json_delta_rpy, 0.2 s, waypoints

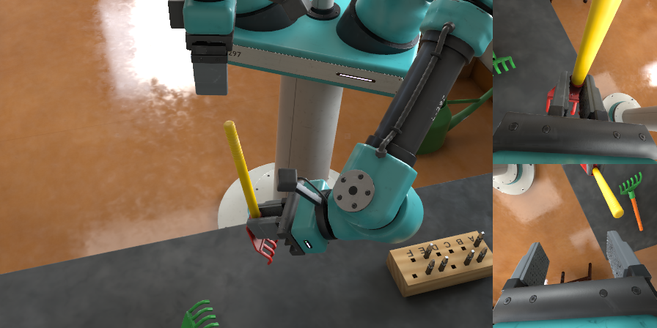R 643 -18 1129, 0 1 -100, 96 28 0, 80. L 686 64 892, 2 -88 -48, -100 -5 5, 17. Camera 1173 196 1544, -66 -21 -72, -31 95 1

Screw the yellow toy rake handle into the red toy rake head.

{"right": {"position": {"x": -22.9, "y": -45.0, "z": 1.4}, "rotation": {"roll": -0.1, "pitch": 0.3, "yaw": 0.0}, "grip": 0.91}, "left": {"position": {"x": 5.0, "y": -1.4, "z": -7.1}, "rotation": {"roll": 9.1, "pitch": 1.7, "yaw": 2.2}, "grip": 0.00}}
